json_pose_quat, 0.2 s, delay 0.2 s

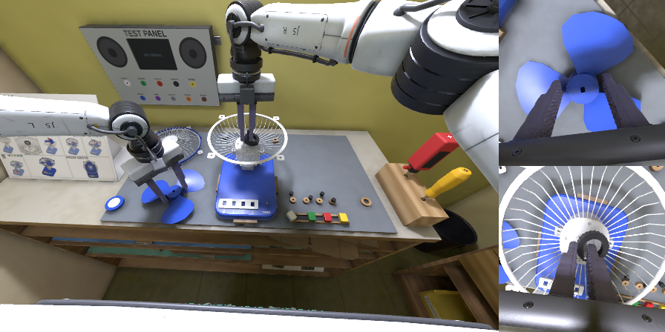R 540 28 172, -2 1 -100, 10 -100 -1, 14. L 419 252 42, 0 0 -100, -79 62 0, 59. Camera 146 3 489, 65 3 -76, 4 -100 0
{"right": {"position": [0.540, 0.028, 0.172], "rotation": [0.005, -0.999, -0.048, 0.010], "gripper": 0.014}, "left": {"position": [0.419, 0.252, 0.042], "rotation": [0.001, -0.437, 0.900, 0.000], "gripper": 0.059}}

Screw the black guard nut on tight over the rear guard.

{"right": {"position": [0.544, 0.027, 0.162], "rotation": [0.000, -0.922, 0.388, -0.002], "gripper": 0.000}, "left": {"position": [0.420, 0.252, 0.041], "rotation": [0.000, -0.436, 0.900, 0.001]}}
